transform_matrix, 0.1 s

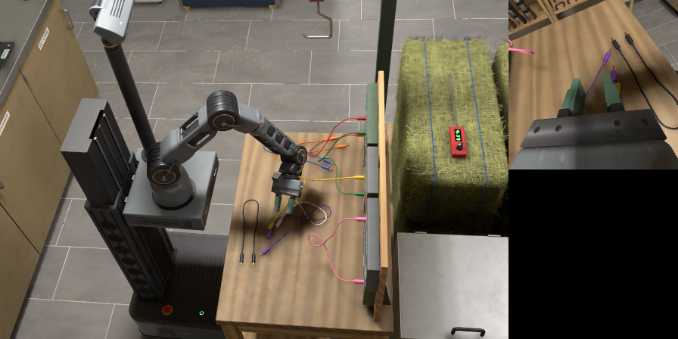R 461 -54 100, -13 -86 -50, -99 16 -3, 32. Base. Camera 699 -1162 1812, -17 59 -79, 98 14 -10
matrix: -0.108 -0.986 -0.127 0.461 -0.485 0.164 -0.859 -0.054 0.868 -0.031 -0.496 0.100; gripper: 0.032
base: 0.000 0.000 0.000

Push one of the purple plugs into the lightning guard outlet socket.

matrix: -0.220 -0.914 -0.341 0.458 -0.451 0.406 -0.795 -0.083 0.865 -0.021 -0.502 0.092
base: 0.000 0.000 0.001
